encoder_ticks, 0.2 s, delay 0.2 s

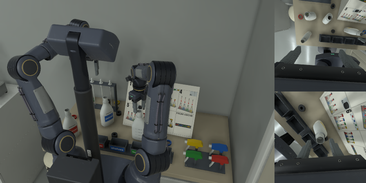R joints -42 29 -19 98 -10 63 -30, 424 -62 1071, 0 0 -100, 86 -50 0, 52. L joints -20 8 1 78 -19 101 18, 396 206 1277, 0 0 -100, 0 -100 0, 110. Torso joints 571. Base. Camera -577 -304 1891, 80 20 -57, 24 -97 -1
1574,2376,1834,3168,1932,2763,1707,52,1824,2136,2060,2938,1830,3195,2256,110,571,0,0,2048

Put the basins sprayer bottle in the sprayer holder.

1584,2393,1837,3185,1932,2729,1703,52,1824,2136,2060,2938,1830,3195,2256,110,571,0,0,2048
